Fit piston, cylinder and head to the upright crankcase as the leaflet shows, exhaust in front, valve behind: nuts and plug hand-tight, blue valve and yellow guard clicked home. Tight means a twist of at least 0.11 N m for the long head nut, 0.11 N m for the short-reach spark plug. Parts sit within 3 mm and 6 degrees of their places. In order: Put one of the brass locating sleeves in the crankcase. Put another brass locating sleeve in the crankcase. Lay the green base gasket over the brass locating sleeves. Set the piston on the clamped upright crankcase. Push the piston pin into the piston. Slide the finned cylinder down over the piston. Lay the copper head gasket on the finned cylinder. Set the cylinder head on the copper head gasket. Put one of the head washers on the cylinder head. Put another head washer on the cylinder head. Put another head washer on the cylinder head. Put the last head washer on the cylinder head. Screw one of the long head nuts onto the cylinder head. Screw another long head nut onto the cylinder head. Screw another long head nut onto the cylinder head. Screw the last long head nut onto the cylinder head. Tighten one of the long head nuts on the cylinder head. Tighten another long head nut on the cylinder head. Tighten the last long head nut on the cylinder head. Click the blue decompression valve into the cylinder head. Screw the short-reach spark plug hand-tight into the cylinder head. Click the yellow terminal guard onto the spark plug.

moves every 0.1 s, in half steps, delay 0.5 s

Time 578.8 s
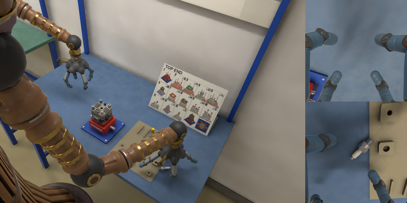C544 R544766414500600500485500599091t500439679i643500660m500549679r360500662e461680352 L406747542500600500437500577101t500560679i561500679m500440679r440500679e318619544

Rt500512500m500488500
Rt500512500m500495500
Rt500512500m500495500
Rt500512500
Rt500501499i502500498m500494498r495500496
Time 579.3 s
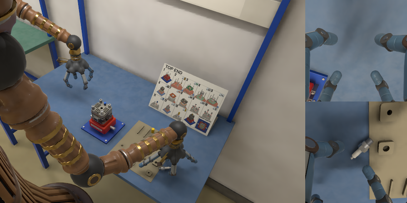C544 R544766414500600500485500599053t500458679i643500660m500531679r360500662e461680352 L406747542500600500437500577101t500560679i561500679m500440679r440500679e318619544

Rt500505496i499500501m500488494r498500498
R500502497t500502500i504500497m500501500r497500497
R500506497r495500496
R499510496500498500500i503500497r497500497
R499512496r494500495
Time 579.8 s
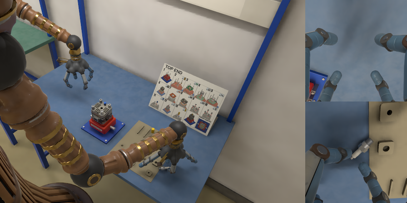C544 R544766414500600500485500599023t500477679i643500660m500520679r360500662e461680352 L406747542500600500437500577101t500560679i561500679m500440679r440500679e318619544

R500514497i502500498
R500512497
R499510496m500501500
R500506497
R499504498
